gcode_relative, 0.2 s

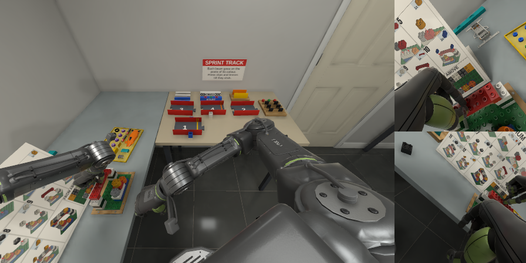R 308 8 889, 0 -1 -100, 40 92 -1, 27, tips 15 18 125, 15 76 125, 7 44 74, -10 40 66, -21 39 59. L 540 164 880, -1 0 -100, -48 -88 0, 0, tips 15 -40 123, 17 -53 124, 6 -43 73, -10 -40 65, -22 -39 58. Base. Camera 93 -42 1439, 62 -36 -70, -50 -87 0

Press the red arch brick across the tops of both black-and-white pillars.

T1 G91 G1 X-0.5 Y-0.3 Z0.2 A0.0 B0.0 C0.0 S27.4
T2 G91 G1 X-1.7 Y-0.7 Z-9.1 A-0.3 B0.0 C0.0 S0.7
T2 M100 (thumb) -0.3 1.0 0.0
T2 M100 (index) -0.7 -1.4 0.5
